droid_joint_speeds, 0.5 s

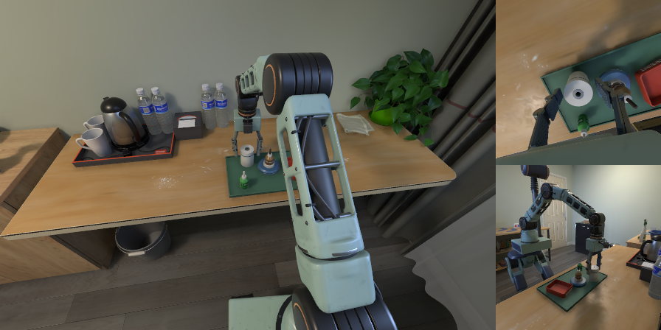R joints -6 48 4 72 -3 60 11, 633 94 74, -1 0 -100, 0 -100 0, 78. Torso joints 262. Camera 0 130 649, 69 -4 -72, -6 -100 0

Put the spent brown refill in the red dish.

[0.01, -0.10, 0.00, -0.04, 0.01, 0.13, -0.01, 0.43, 0.000]
